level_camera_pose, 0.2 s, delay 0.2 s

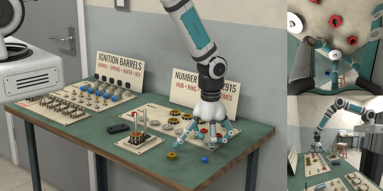R 198 589 1131, 0 100 0, 62 0 -79, 43, tips 0 -29 132, 113 -37 129, 17 24 132, -18 23 132, -110 -35 132. Base. Camera 593, -1 35 94, 100 1 0
R549647533500600500562500421043t500500500i500500500m500500500r500500500l500500500 B500500500

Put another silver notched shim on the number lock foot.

R550647533500600500562500421028t500508500m495493500r504494500l497499497
